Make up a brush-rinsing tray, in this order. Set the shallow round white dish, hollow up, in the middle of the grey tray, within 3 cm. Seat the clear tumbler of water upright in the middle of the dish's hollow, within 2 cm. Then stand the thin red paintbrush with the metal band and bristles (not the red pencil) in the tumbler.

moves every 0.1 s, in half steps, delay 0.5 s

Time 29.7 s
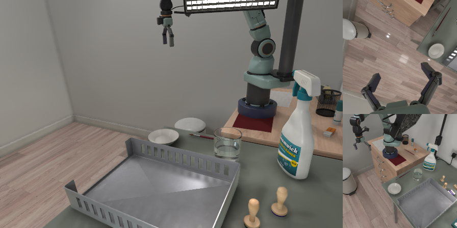C523 R498529490500600500526500403092e565471492

hold
R500508496498502499500
R498520486496502500497
R496540471489504499500
R493558459483508499484
R489576447478510499500
R489586438475512497475
R489592433472514498500
R489594433470516497477
R489594433470516497500
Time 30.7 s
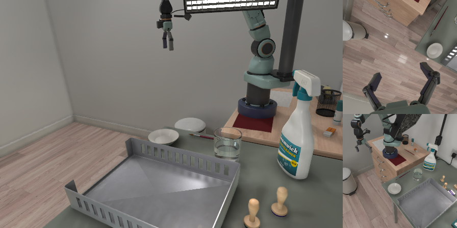C523 R497534487500600496524496403087e564471493

R489594433470514497477
R488594431470514499500
R489594433470514499487
R489594433470516497500
R489594433470516497500
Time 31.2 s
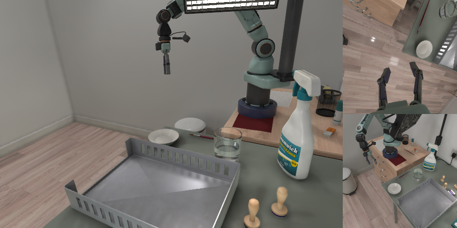C523 R495554473501597476513476404044e556476496

R490586436472514498500
R492574446477512498500
R494556460483508499500
R496536476489504499500
R497518488
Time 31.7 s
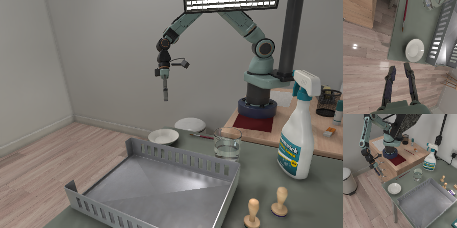C523 R492575457499589454502454411022e543487499

R500506496497502501500
R501502498
hold
hold
R498508495
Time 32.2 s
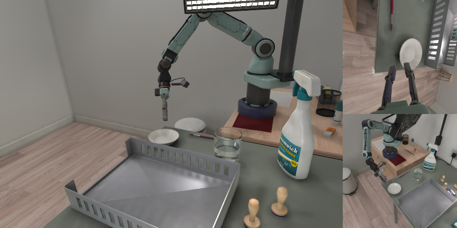C523 R491589448497581442495442419022e534499499

R499516488
R498526481
R498532477
R498532477
R499526479
R500518487
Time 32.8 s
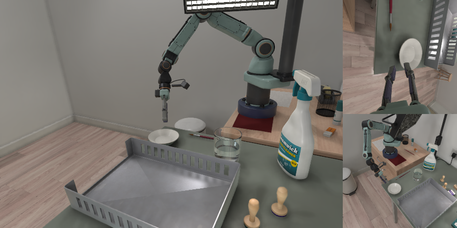C523 R491590447496581441495441419022e533500499

R500512491
hold
hold
hold
R500500500500500500478
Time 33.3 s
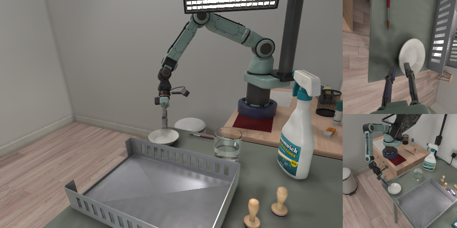C523 R490596442496581441495441419022e530505496

hold
hold
hold
hold
hold
hold
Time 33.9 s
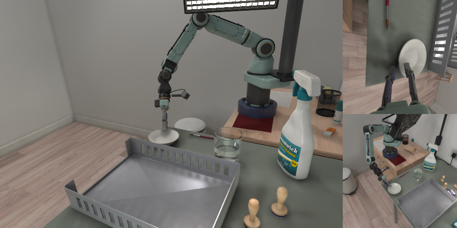C523 R490597441496581441495441419022e530506495

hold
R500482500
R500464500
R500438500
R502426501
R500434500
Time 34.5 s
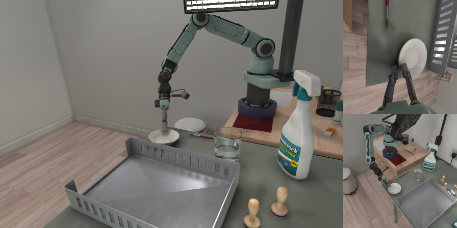C523 R490597441496581442495441419010e530507495

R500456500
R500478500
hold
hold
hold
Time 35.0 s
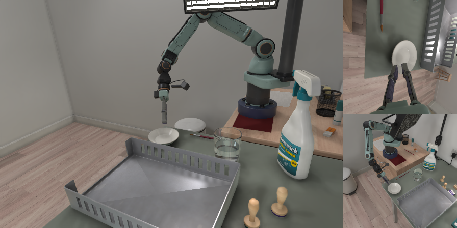C523 R490587441496581441495441419010e533500496

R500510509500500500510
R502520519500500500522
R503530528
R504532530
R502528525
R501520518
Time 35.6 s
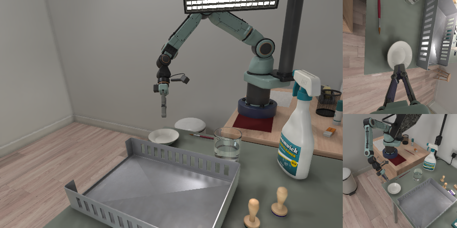C523 R490582441496581441495441419000e535497497

R500510509
hold
hold
R500500500
hold
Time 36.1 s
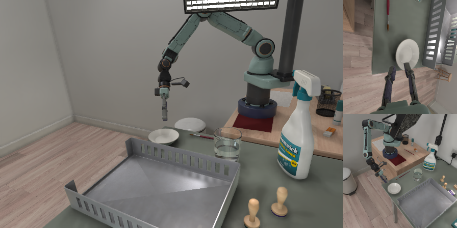C523 R491588446496581441495441419022e534499499

hold
R501508494
R499516488
R499526479
R498532477
R499532478
R499528482
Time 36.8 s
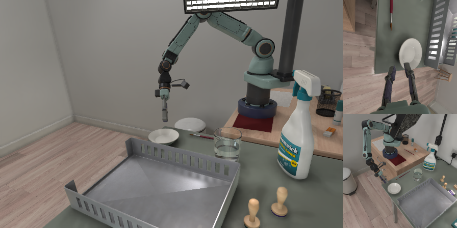C523 R491589447496581441495441419022e533500499

R500518487
R499510493
R500504496
hold
hold
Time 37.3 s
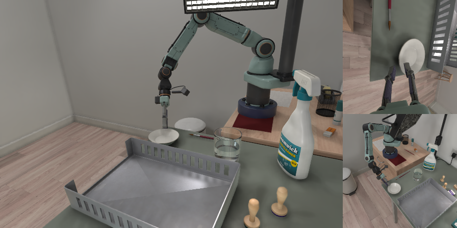C523 R491595443496581442495441419022e531504497

R500502500500500500478
hold
R500500500
hold
hold
hold
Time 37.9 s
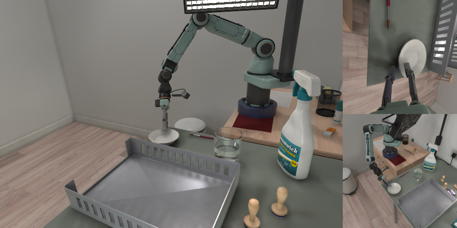C523 R491597442496581442495441419022e530506496

R500482500
R500462500
R500438500
R500426500
R500434500
R500454500
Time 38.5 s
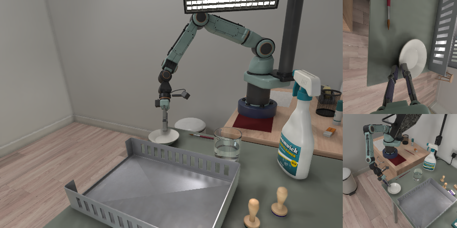C523 R491598442496581442495442419010e530506496

R500478500
R500490500
hold
hold
hold
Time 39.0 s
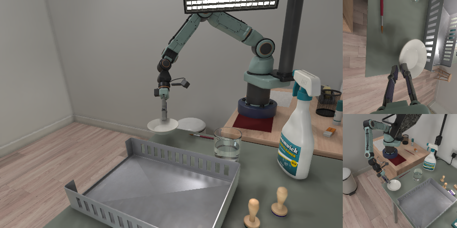C523 R491585442496581442495442419010e534498497

R500494485
R500486467
R498474437
R498468415500502500500
R497466393498504499500
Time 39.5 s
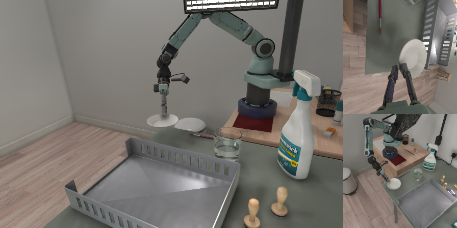C523 R491582442496581442495442419010e535496497

R496470381
R495478377497504501500
R495488372499504502500
R495504372499504502500
R495518374500504500500
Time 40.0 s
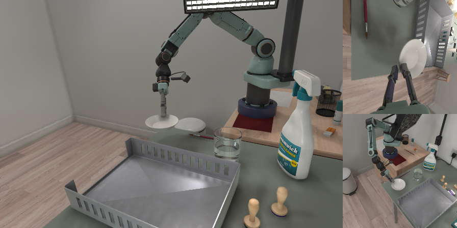C523 R490578430496581442494442419010e536496492

R495534378
R496548386500504500500
R496562399
R497570417
R496568441
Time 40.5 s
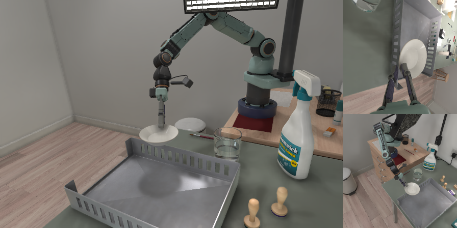C523 R489575402494581442492441419010e535502476

R497562463
R499548482
R499534493
R498518499
R497508501
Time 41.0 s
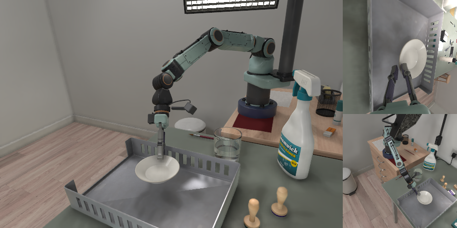C523 R489588378493581442490442419010e535522456

R500504500
hold
R500500500
hold
hold
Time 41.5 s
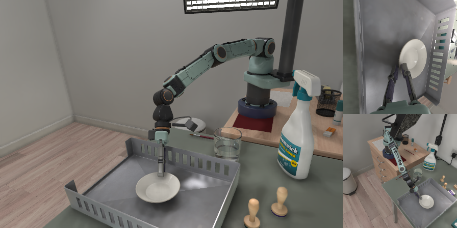C523 R489596375493581442490442419010e538535451

R500500500500500500512
hold
hold
hold
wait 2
R499496502
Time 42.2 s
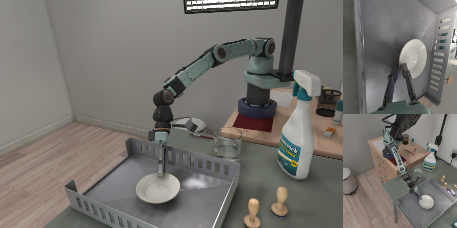C523 R489597375493581442490442419011e538536451

R500492504
R501482507498502499500
R503472512499502497500
R506458516499506493500
R511446518498510486500
R519436520498514477503
R528432524496518470500
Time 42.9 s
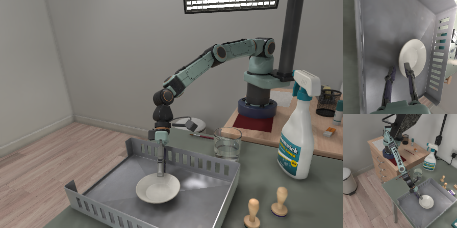C523 R489596375493581442490442419023e537535451

R537434530496520465514
R547440537495522463500
R554446540495522463516
R561454544495522463500
R566462548495522463515
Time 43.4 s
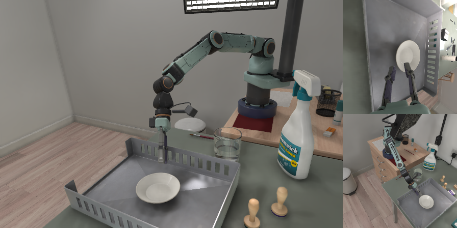C523 R491586379496581441481442421023e535523456

R571470551495522463500
R573478552495522463516
R574486550495522463500
R574494545495522463516
R571500542495522463500
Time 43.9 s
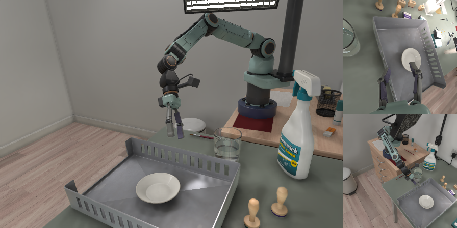C523 R501573387508578438452448429048e533509470

R566506537495522463513
R560510532495522463500
R551516524497522463500
R544518514497522463500
R535520505495522467500
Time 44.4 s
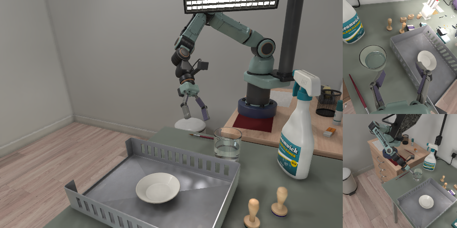C523 R517568398518572433428463441079e533500486

R526520501496518471500
R516516499497514479500
R508510497499508484500
R503506497
R501502498499502497500
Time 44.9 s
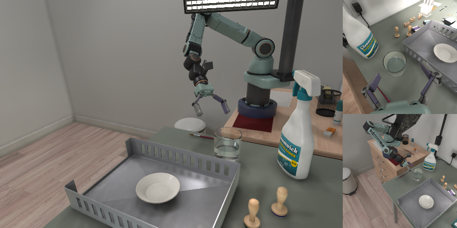C523 R530571405525564427411485457092e532502497

R500502500
hold
hold
R501510494
R504520486
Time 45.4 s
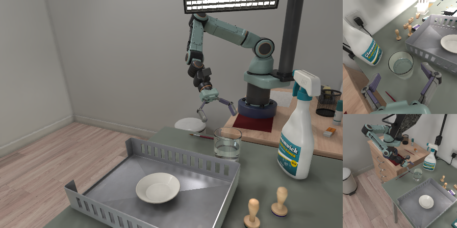C523 R534574405528558423406500466092e529508499

R509534476
R512544468
R512548466
R511544467
R510536469
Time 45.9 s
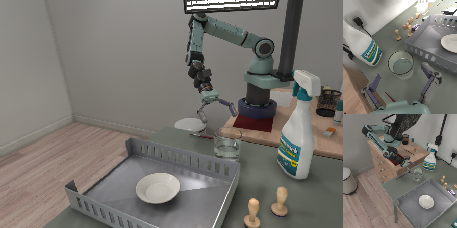C523 R534575404527557423406500467092e529508499

R510530474
R506520483
R503512488
hold
hold
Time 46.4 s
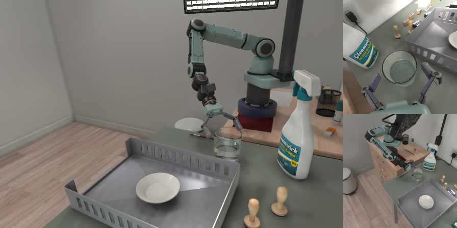C523 R537584397527557423406500466092e526516492

hold
R500500500501500498461
hold
hold
hold
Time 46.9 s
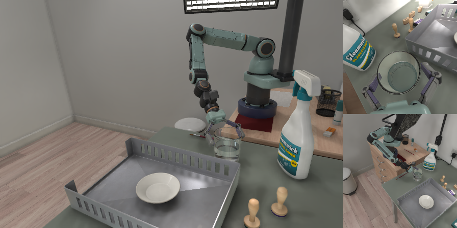C523 R538588394527558423406500467092e525519488

hold
hold
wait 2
R500492500
R500480500
R500458500
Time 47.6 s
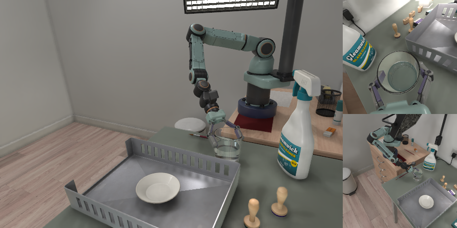C523 R538588394528557423406500466076e525520488

R500444500
R500436500
R500440500
R500454500
R500470500
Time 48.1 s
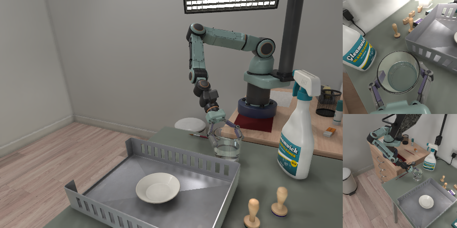C523 R538587394528558423406501467076e526519488

R500484500
hold
hold
hold
R491494496499502502500
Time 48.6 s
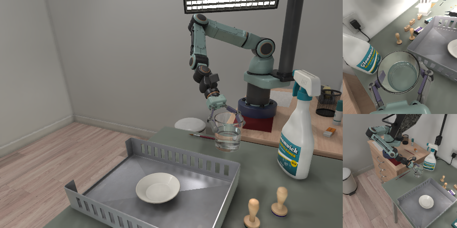C523 R538575394528558423406500467076e528510490

R481488489500504500500
R467480480500506500500
R455476474500510500500
R439474465499516502500
R425474457500520500500
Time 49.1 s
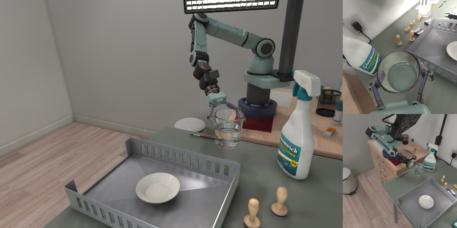C523 R538573394528558423406500467076e529509490

R416476448500524500500
R412482444500528500500
R408492442500532500500
R406502441500534500500
R409512440498534499500
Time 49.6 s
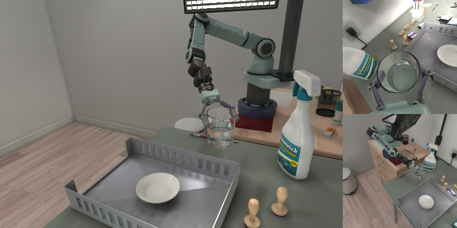C523 R530569389523558421404500472076e529509488

R412522442499536502500
R418534444500534500500
R424540449500532500500
R436546457500528500500
R449550467499522502500
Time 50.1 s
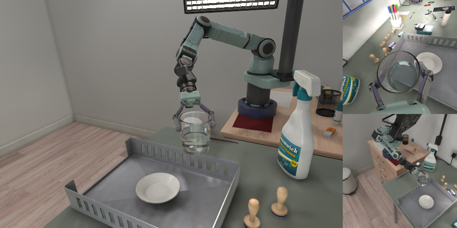C523 R510567376506558419400500493076e529513477

R465548475499516502500
R476544485500510500500
R486534491
R495526497
R500516500
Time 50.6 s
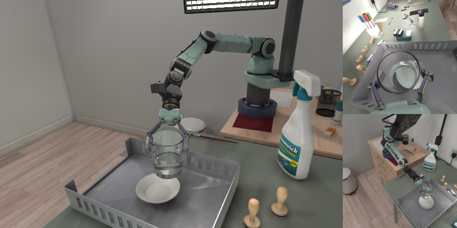C523 R492574364485557419402501518076e532526461

R500510500
R500506500
hold
hold
hold
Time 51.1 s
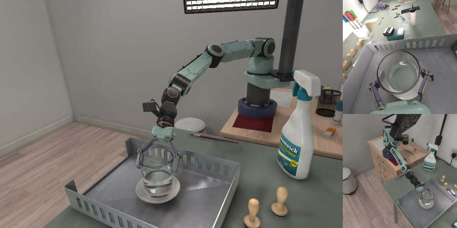C523 R487583360479557421403500526076e536536453

R500500500500502500516
hold
R500500500500500500500
hold
hold
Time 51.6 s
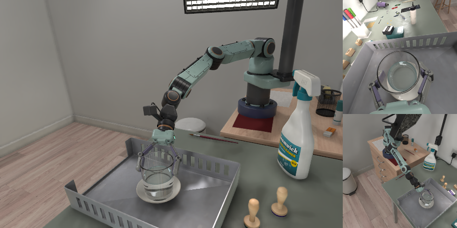C523 R487585360479557421403500526076e536538453

hold
R500498504
R502492510
R505480522
R511468534502498501500
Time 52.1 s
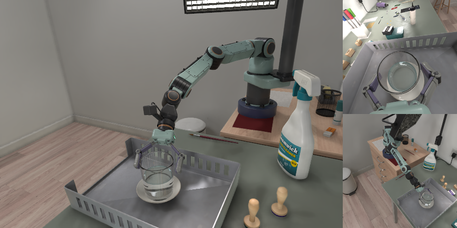C523 R487585360479557421403500526092e536537453

R516462547505494503500
R525460556509488504500
R534464564515480507500
R542472570520474509500
R551482576524468511489
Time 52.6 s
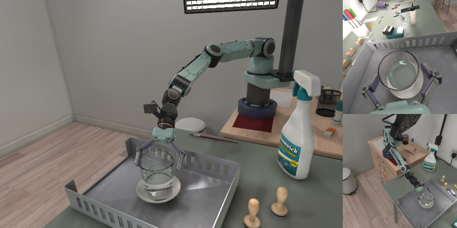C523 R487584362479557421403500526092e534535455

R558492580526464510500
R564502580528464511479
R569508578528464511500
R572514578528464511470
R573518576528462511500
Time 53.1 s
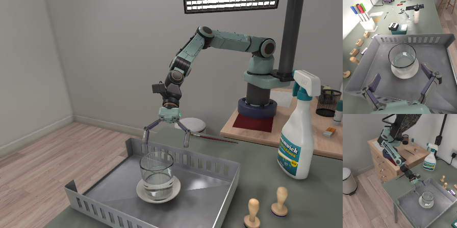C523 R493575374484563424401494516092e530520469

R572522573528462511463
R571524570528464511500
R568526567527464513486
R566528562525464512500
R562530557526464510490
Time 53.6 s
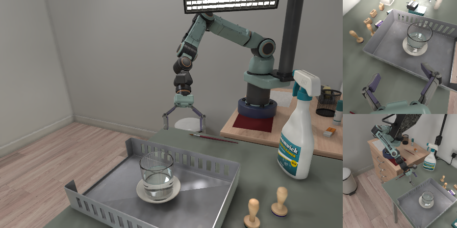C523 R507575392497576435402485487090e532505480

R558528551528464511500
R552528549528464511491
R549526542527464513500
R540526536525464512500
R535524529525464512500
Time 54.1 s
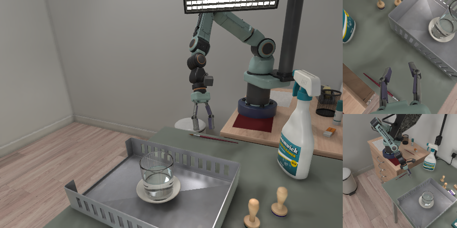C523 R523581408505588453412482456044e538495482

R528522526528464511500
R522520519528464511500
R514516513525466512500
R509512509522472510500
R505508504516478508500
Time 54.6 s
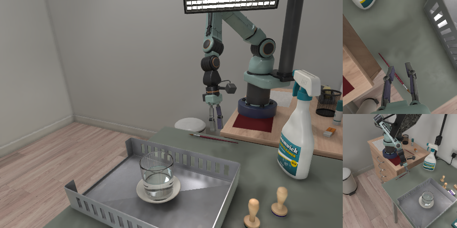C523 R535587419507596474430486430028e543490477

R502504501511486505500
R500502500
hold
hold
hold
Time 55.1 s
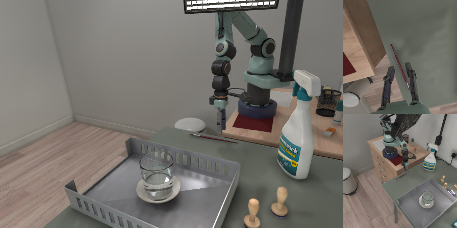C523 R539591423502600495452497413028e547490468

R500510500
R500522500
R500534500
R500538500
R500536500
R501528498
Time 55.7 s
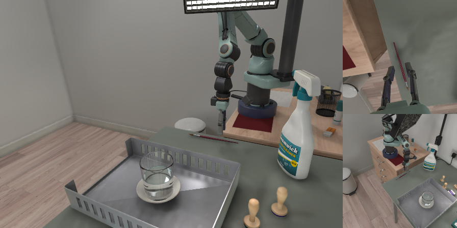C523 R539592423500600500457500410028e548490465

R501516498
R500508500
hold
R501504503500500500472
hold
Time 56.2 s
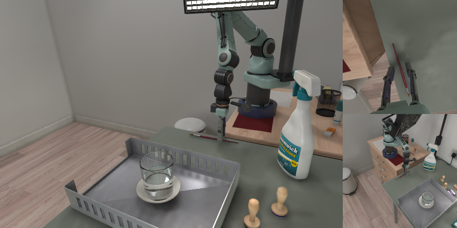C523 R539598423500600500457500410028e545495463

hold
hold
R499506497
hold
hold
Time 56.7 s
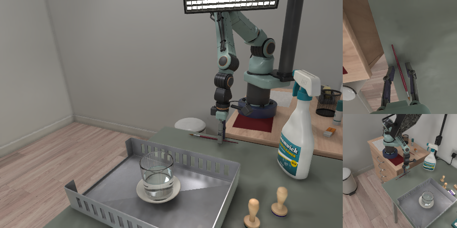C523 R540600423500600500457500410027e545496462

hold
R499492497
R499478497
R500456500
R501444503
R502450501
R500466500
R500484500
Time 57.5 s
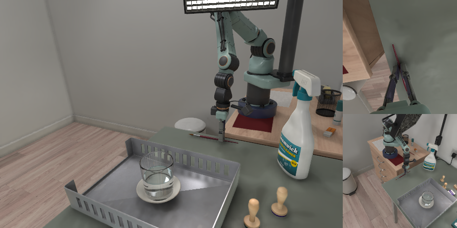C523 R540600423500600500457500410005e545496462

hold
hold
hold
R489498495496502498500
R476496491491504496500e483508518
